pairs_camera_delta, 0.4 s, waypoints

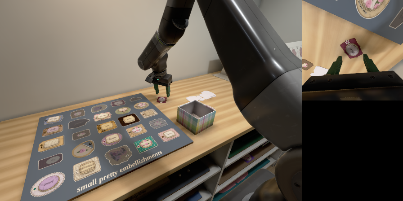R 65 -41 812, 16 74 66, -83 -26 50, 60. Base. Camera 403, -1 -87 -49

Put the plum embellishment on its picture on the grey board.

position x=-4 y=+6 z=+0 rotation rx=-12.7 ry=-7.6 rz=+5.0 grip=-4 | base forward=+0 left=+1 turn_left=+0.0
